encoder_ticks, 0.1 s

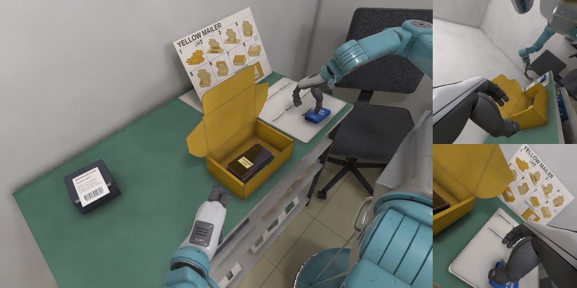R joints 101 51 -83 130 62 -92 82, 477 -184 899, -13 0 -99, 99 -9 -13, 59, tips 15 10 125, 21 84 125, 4 84 125. L joints 5 41 47 121 118 -86 -43, 384 332 969, 32 -56 -77, -39 66 -64, 46, tips 15 -16 125, 22 -77 125, 4 -77 125. Torso joints 190. Base. Camera 181 507 1471, 51 -45 -73, -71 -70 -6
3199,2627,1105,3530,2758,1001,2985,59,15,10,125,21,84,125,4,84,125,2103,2510,2583,3423,3391,1065,1563,46,15,-16,125,22,-77,125,4,-77,125,190,0,0,2048

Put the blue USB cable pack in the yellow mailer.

3167,2746,1102,3555,2754,1054,2910,59,15,10,125,21,83,125,4,85,125,2103,2510,2582,3423,3390,1065,1562,46,15,-16,124,22,-77,125,4,-78,126,191,0,0,2048
